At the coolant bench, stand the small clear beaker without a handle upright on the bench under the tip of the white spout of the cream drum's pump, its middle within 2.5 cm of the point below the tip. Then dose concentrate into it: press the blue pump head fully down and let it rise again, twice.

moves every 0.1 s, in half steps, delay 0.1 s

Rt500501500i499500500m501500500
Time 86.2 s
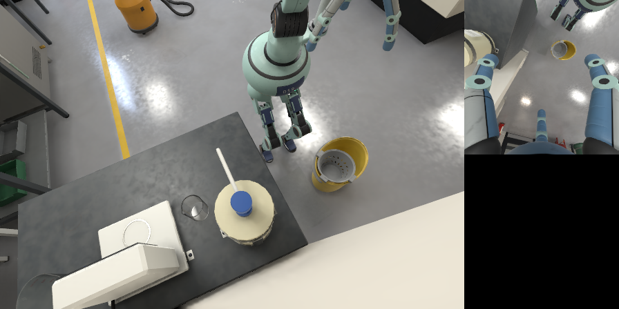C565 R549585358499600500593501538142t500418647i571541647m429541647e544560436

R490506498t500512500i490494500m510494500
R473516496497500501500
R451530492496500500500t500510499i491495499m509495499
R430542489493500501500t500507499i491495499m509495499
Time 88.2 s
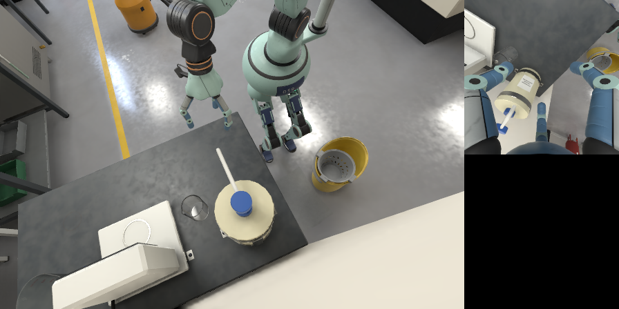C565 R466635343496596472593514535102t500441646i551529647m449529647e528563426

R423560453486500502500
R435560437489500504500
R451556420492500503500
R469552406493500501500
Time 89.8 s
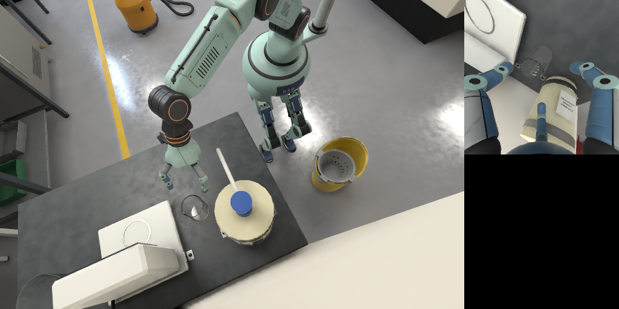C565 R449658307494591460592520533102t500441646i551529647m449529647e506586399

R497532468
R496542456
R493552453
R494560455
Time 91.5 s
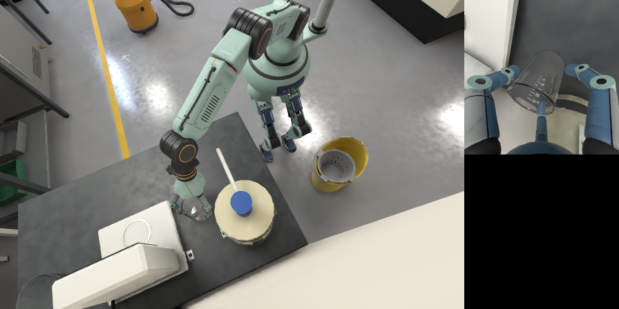C565 R447683292494591460592520533081t500454647i543525647m457525647e499605387

Rt500504500i491495500m509495500
Rt500504500i495497500m505497500
Rt500502499i499499499m502499499
Rt500515497i483491495m518489495
Rt500527492i468482487m532481487
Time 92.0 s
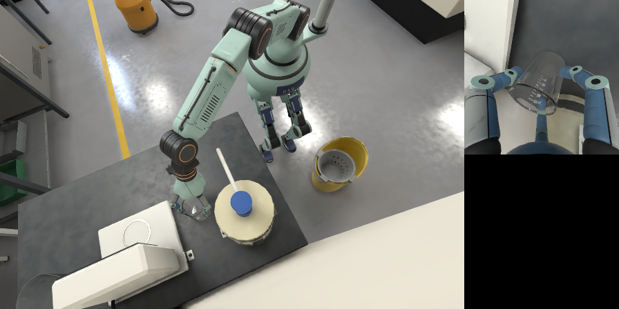C565 R447683292494591460592520533069t500457646i536521647m463522647e499605387

Rt500533488i461478480m539476480
R500494500t500531489i464479482m537477481
R500484500t500527491i467481485m534479484
R500478500t500525492i470483487m531480486
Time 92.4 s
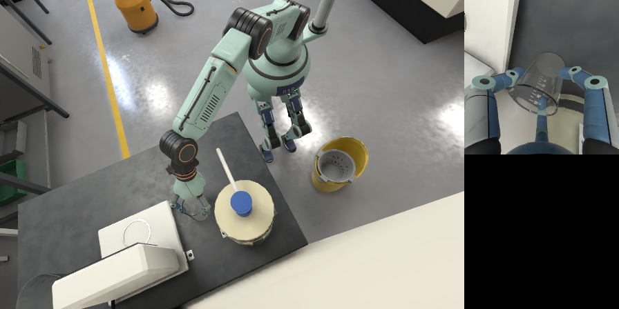C565 R447682292494592460592520533065t500460646i534520646m465521646e499605387

R500478500t500523493i471484488m529481488
R500484500t500522494i472485489m528481489
R500492500i473485489m527482489
Rt500521494i474485490
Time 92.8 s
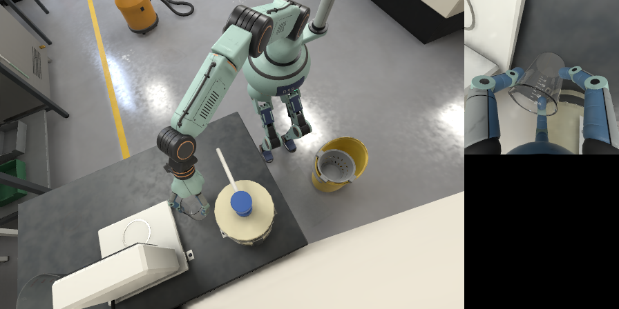C565 R447678292494591460592520533065t500459646i534520646m465521646e500604387

Rm526482490
Ri474486490
R505500509
R512498526
R521498545
R530498563500502500500
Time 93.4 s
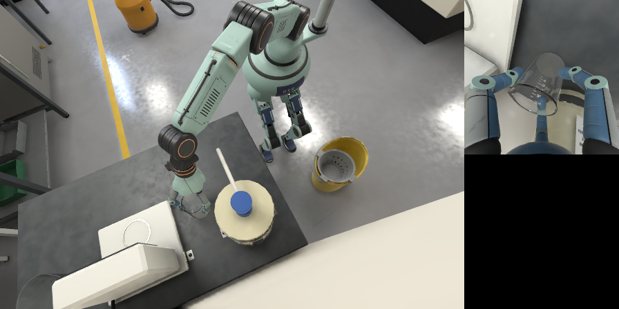C565 R448678295494591460592520533065t500459646i534520646m464521646e501600389

R541498572
R551498575500502500500
R564500565502502501500
R577500549502502501500
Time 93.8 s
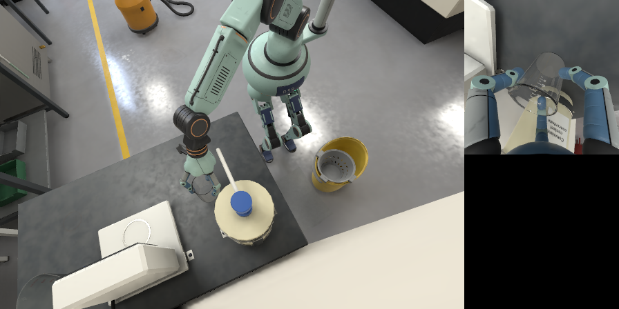C565 R457678309494591459593521531065t500459646i534520646m464521646e509585398

R578504532503502499500
R570510519501502498500
R550518510501502498500
R525524503
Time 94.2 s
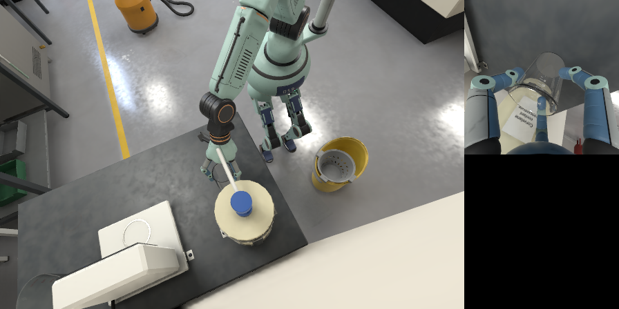C565 R473679317493591459593521530065t500459646i534520646m464521646e519577404

R508520502
R502510501
R500502500m525481490
hold
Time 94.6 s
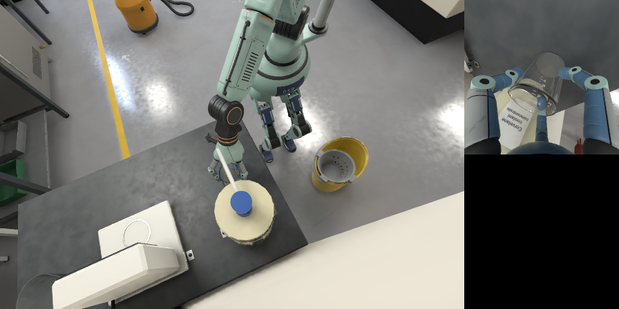C565 R476683318493591460593520529065t500459646i534520646m464521646e520577404

Rt500520494i475486491m525482490
Rt500510498i488493497m513491497
Rt500501500i501500500m500501500
Rt500498500i502501500m498502500
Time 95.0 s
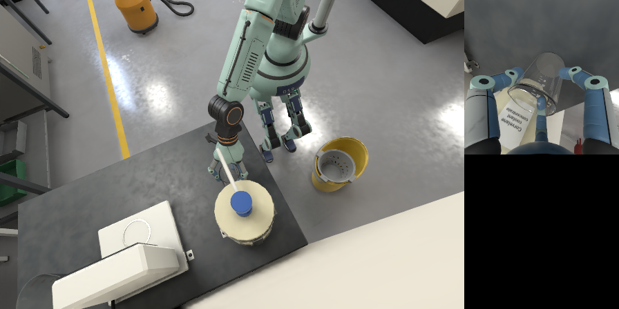C565 R476683318493591460593520530066t500458646i534520646m463520647e520577404

Rt500496500i504502500m497502500
Rt500489500i511506500m491505500
Rt500488500i512507500m490506500
Rt500493500i508505500m493504500
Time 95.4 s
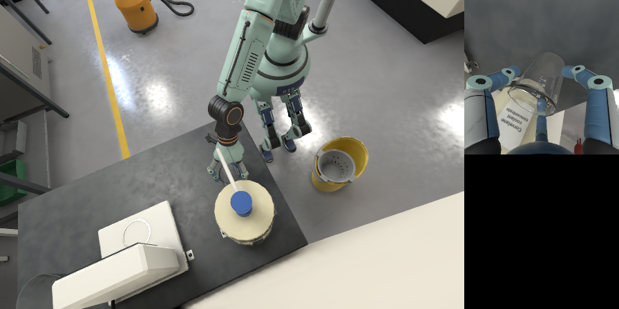C565 R476683318493591460593520530082t500450646i541524646m457525647e520577403

Rm498501500
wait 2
R500492500
R501476503
R501458507
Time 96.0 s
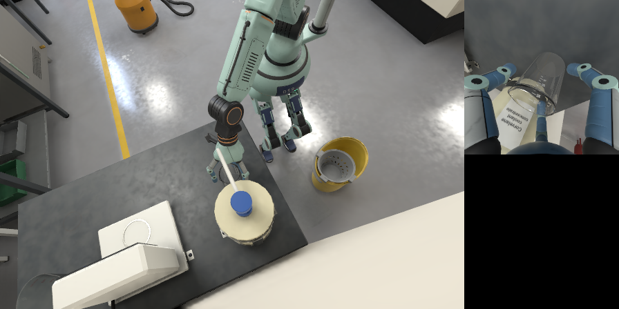C565 R476683318493591460593520530092t500446646i547527646m453527647e520577404

R503444512
R505436522
R505430536
R507434541
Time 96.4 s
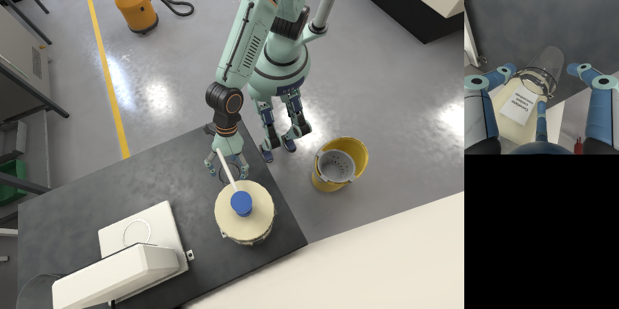C565 R477671321493591460593520530092t500446646i547527646m453527647e523572410

R507444541
R505458531
R503470521
R501484512
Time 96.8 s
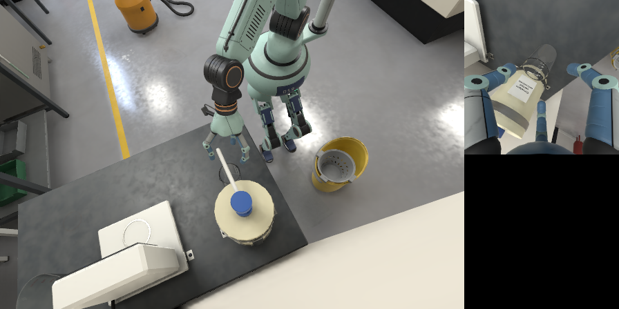C565 R479659329493591460593520529092t500446646i547527646m453527647e528566420

hold
hold
R500500500
hold
R500496500t500508500i494496500m506497500
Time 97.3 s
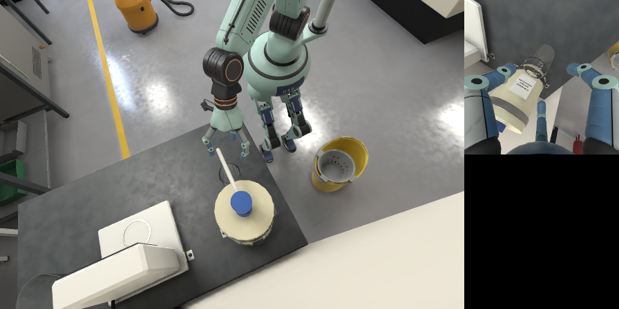C565 R479657331493591460593520530092t500446646i547527646m453527647e529565421

R501478498t500512500i489494500m510494500
R501456494497500501500t500512500i489494500m510494500
R502432492496500500500t500512500i490494500m510494500
R502412492496500500500t500512500i490494500m511494500
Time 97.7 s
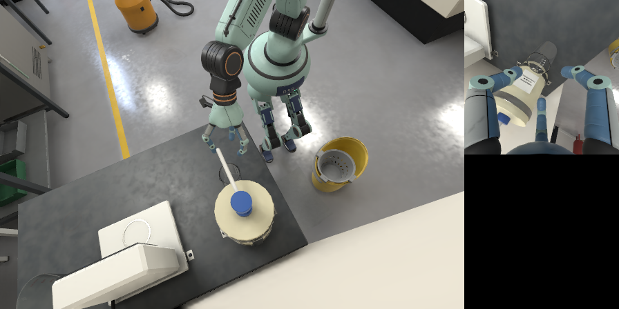C565 R479650330493591459593521529070t500458646i537522646m462522647e530564423

R502400490495500502500t500512500i490494500m511494500
R503396484495500502500t500512500i490494500m511494500
R506398472493500501500t500505500i490494500m510494500
R507404457493500501500t500505500i496497500m505497500
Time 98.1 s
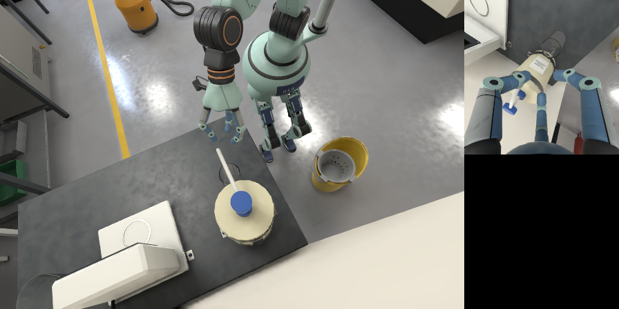C565 R480628327492589455593523528041t500473647i525515647m475515647e532562427

R511416439493500501500t500503500i496498500m504498500
R516432423491500500500t500508498i492496497m509495496
R519456407491500500500t500501500i498499500m503498499
R519476397491500500500m499500500
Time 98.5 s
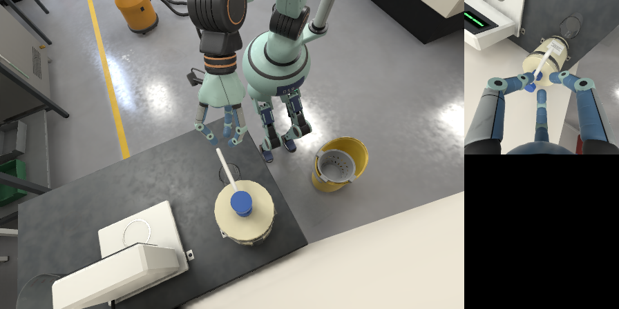C565 R482611312491586450593525527025t500479646i518511645m483510645e530565421

R520496395491498500500t500498501
R520508395492498503500
R520514401493500501500
R517516415493500501500
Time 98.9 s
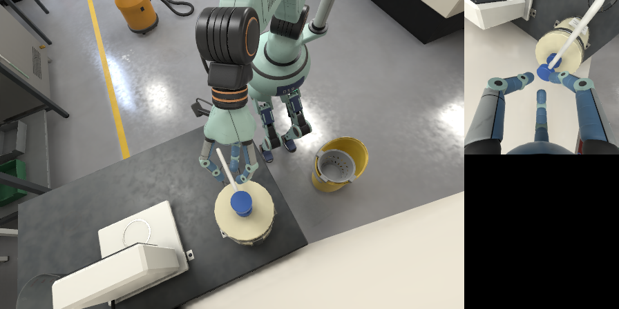C565 R487610290490584447593528526029t500477647i519511646m480511646e525575405

R512514437493500501500
R509508458
R506502478
hold
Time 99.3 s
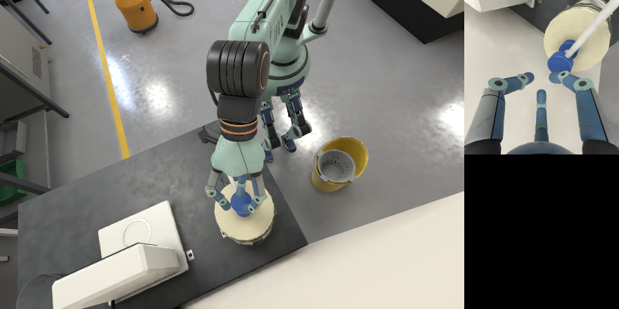C565 R489612278490582444593528525030t500477647i520511646m480511646e522587392

hold
hold
R498514499
R498530499
